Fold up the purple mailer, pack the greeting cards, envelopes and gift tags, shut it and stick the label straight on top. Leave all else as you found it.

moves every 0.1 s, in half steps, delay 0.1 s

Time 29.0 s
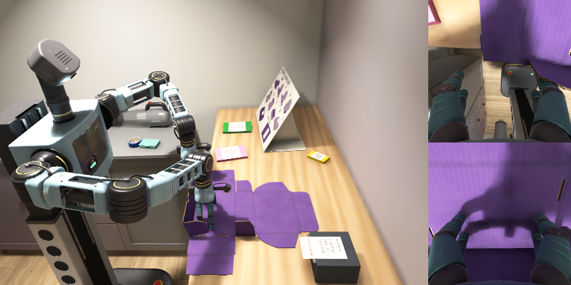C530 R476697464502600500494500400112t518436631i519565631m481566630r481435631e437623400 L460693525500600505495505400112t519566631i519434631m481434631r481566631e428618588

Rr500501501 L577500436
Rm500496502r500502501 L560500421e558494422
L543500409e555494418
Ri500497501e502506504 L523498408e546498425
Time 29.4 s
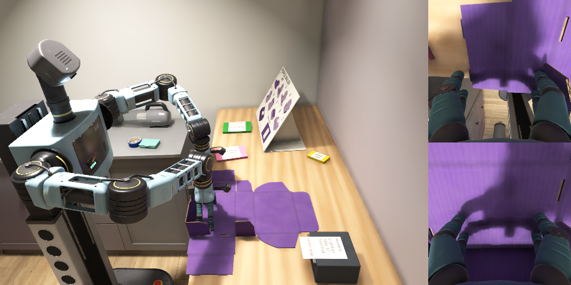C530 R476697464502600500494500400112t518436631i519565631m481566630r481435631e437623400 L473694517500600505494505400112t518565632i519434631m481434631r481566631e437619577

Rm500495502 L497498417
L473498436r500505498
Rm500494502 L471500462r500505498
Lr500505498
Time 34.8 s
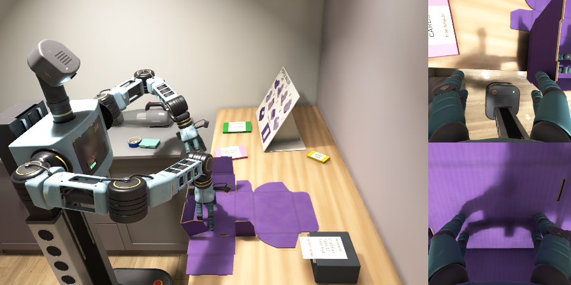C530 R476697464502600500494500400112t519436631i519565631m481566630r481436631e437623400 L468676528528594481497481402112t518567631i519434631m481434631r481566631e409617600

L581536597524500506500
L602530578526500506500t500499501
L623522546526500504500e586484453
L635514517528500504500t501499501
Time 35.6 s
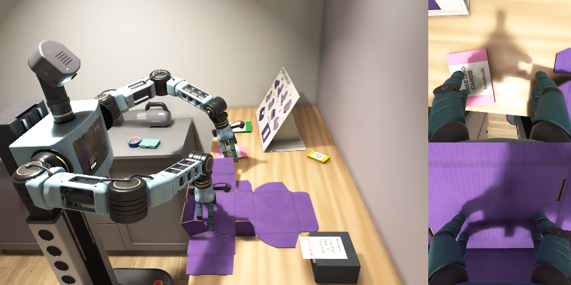C530 R476697464502600500494500400112t519436631i519565631m481566630r481436631e437623400 L503684543522597507498508400112t519566631i519434631m481434631r481566631e429616586

L567544437
L537556439
L514552453
L503538464
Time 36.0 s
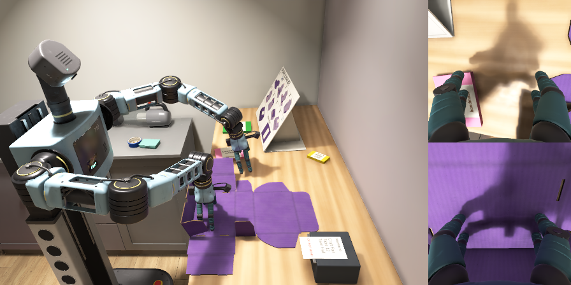C530 R476697464501600500494500400112t519436631i519565631m481566630r481435631e437623400 L514691534520597514497515401112t519566631i519434631m481434631r481566631e442619570

L500522472
L500512474
L500508474
L500508476
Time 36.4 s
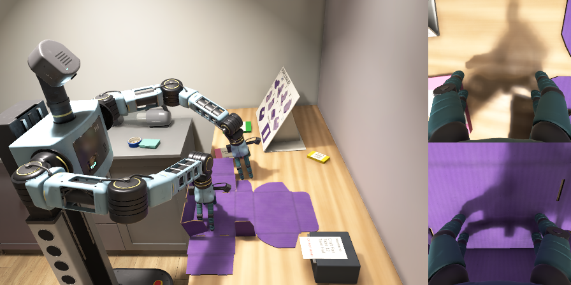C530 R476697464502600500494500400112t519436631i519565631m481566630r481436631e437623400 L514694530521597513497514401112t519566631i519434631m481434631r481565631e444621566

L499502482
L499496486r500505499
L501486488r500507498
L501476488r500510497
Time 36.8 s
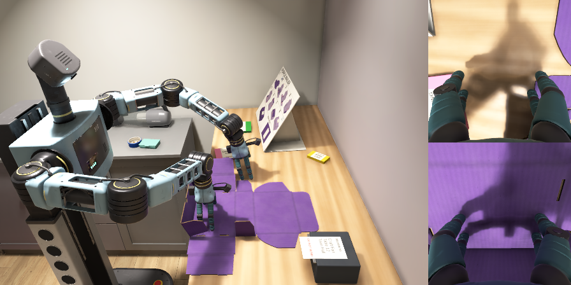C530 R476697464501600500494500400112t519436631i519565631m481566630r481436631e437623400 L514694528521597513497514401112t519566631i519434631m481434631r481559634e444621565

L501464484r500512496
L500458478r500513495
L498454472r500515494
L499456466r500517492
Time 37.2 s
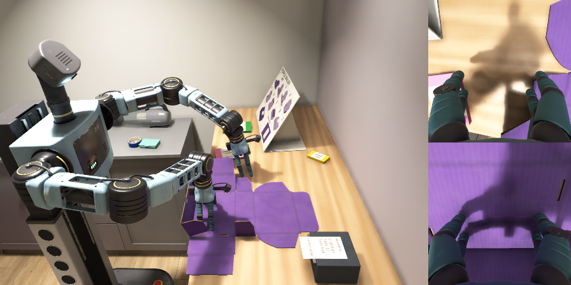C530 R476697464502600500494500400112t519436631i519565631m481566630r481436631e437623400 L514688526521597514497515401112t519566631i519434631m481434631r481557635e444619565

L499462464r500520491
L499470464r500523490
L499478466r500525489
L500488476r500527488
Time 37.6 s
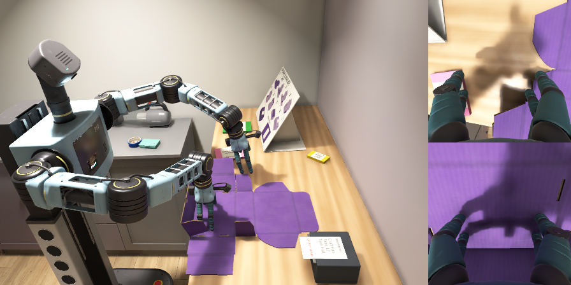C530 R476697464502600500494500400112t519436631i519565631m481566630r481436631e437623400 L514681522522597514497515401112t519566631i519434631m481434631r481556634e445616563

L503500518r500528487
L505518561r500528487
L504546573r500525487
L503566558e488520527
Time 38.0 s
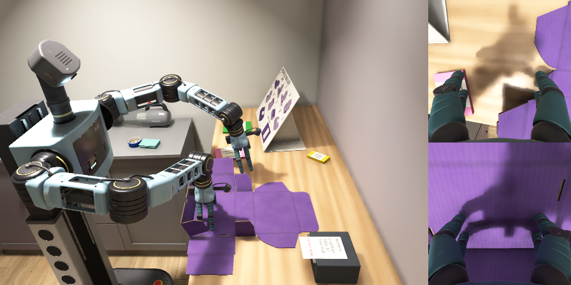C530 R476697464501600500494500400112t519436631i519565631m481566630r481436631e437623400 L514682526521597513497514401112t519566631i519434631m481434631r481576626e444615564

L500568526r500495503
L500558502r500484509
L501538492r500482510
hold
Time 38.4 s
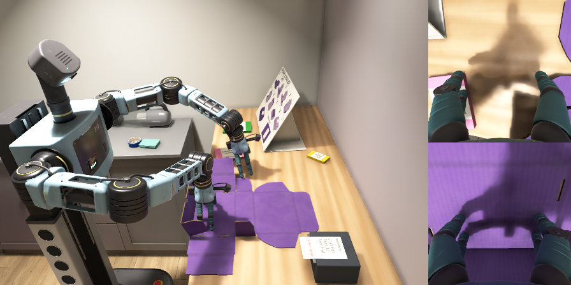C530 R476697464502600500494500400112t519436631i519565631m481566630r481435631e437623400 L514692531521597514497515401112t519566631i519434631m481434631r481576626e443619567

Lr500492504
hold
Lr500498501
hold
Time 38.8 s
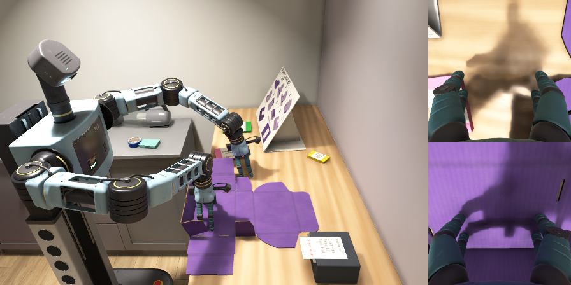C530 R476697464502600500494500400112t519436631i519565631m481566630r481435631e437623400 L514693530521597514497515401112t519566631i519434631m481434631r481566632e443620566

L498502494
L497504486
L496496478498500500500
L496482474
L499468468496500500500
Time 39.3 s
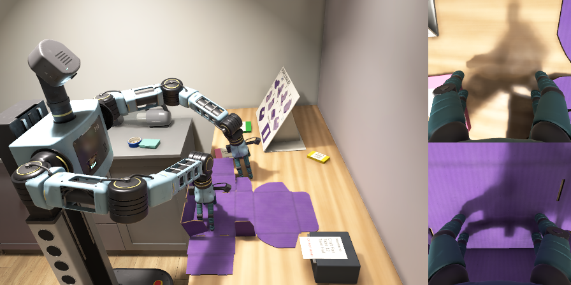C530 R476697464501600500494500400112t519436631i519565631m481566630r481435631e437623400 L514693528522597514497514401112t519566631i519434631m481434631r481564632e444620566

L499462460494500500500r500504498
L498462448494502500500r500507497
L497468432494502498500r500511496
L498476426494502498500t500497501i500504501m500504501r500503499
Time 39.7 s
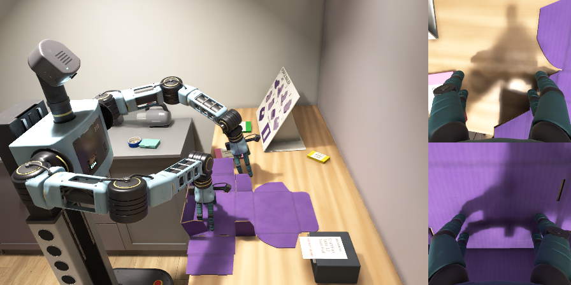C530 R476697464502600500494500400112t519436631i519565631m481566630r481436631e437623400 L513687522522597510497511401112t519566631i519434631m481434631r481559633e444618565

L496488425t500492502i500512503m500512503r500494501
L497492432496500500500t500484504i500524505m500524505r500478504
L497498436494500500500t500475504i500539504m500539504r500461503
L499506438494500500500t500476502i500538500m500538500r500463500
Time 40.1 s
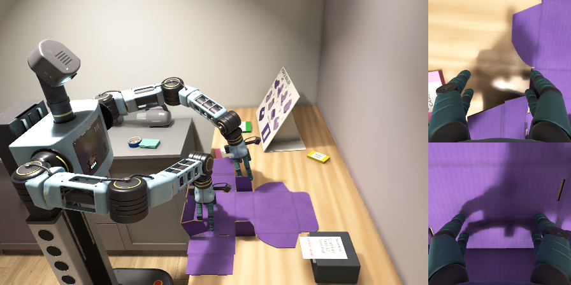C530 R476697464501600500494500400112t519436631i519565631m481566630r481435631e437623400 L513684511523597508496509400091t519555634i519448635m481449635r481551635e446617559

L499514438494500498500t500476499i500538494m500537494r500464494
L499524442494502498500t500478494i500531486m500531487r500471487
L498532446t500490495i500510493m500510493r500491493
L498538450496502500500t500499496i500498497m500498497r500503497
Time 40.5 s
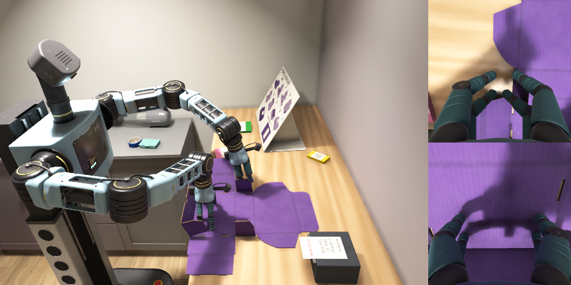C530 R476697464502600500494500400112t519436631i519565631m481566630r481435631e437623400 L512687501524597504496505400018t519525633i519491629m481491629r481509629e448618554

L497544456t500511500i500480504m500480504r500520504
L499538468t500518501i500469504m500469504r500531504
L500526480t500519501i500468503m500468503r500531503
Lt500515499m500477500r500526500
